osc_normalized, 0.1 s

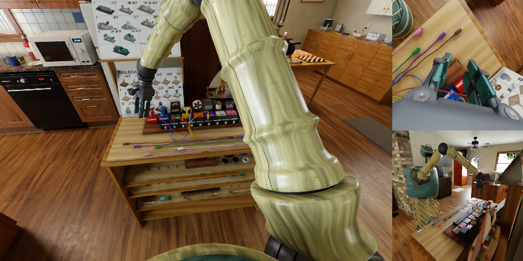R 868 -141 170, 7 29 -95, 98 17 13, 37. Base. Head -29 39. Camera 125 -43 620, 67 -38 -64, -49 -87 0

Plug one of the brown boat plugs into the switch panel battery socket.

[-0.048, 0.083, -0.022, 0.115, 0.008, -0.024, 0.22, 0.000, 0.000, 0.000, 0.000, 0.000]
